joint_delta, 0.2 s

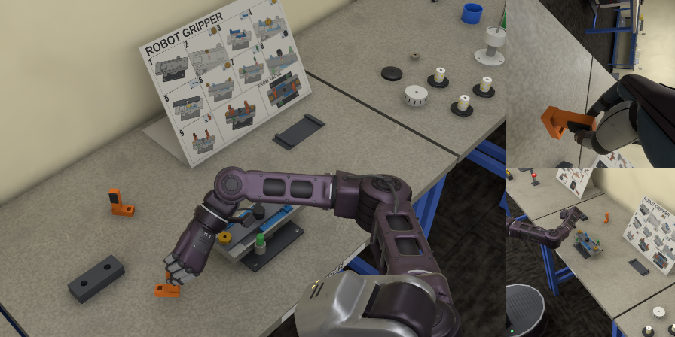R joints 70 51 -74 90 124 -60 -121, 521 -104 94, 51 44 -74, -65 76 0, 5, tips 13 26 104, 13 51 105, 6 37 54, -8 34 49, -18 34 44. Torso joints 645. Base. Camera -63 313 1046, 49 -53 -70, -73 -68 0

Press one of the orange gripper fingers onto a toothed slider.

R572514490519520476558495t501512496i501489496m500501499r500501499l500501499 B500500500
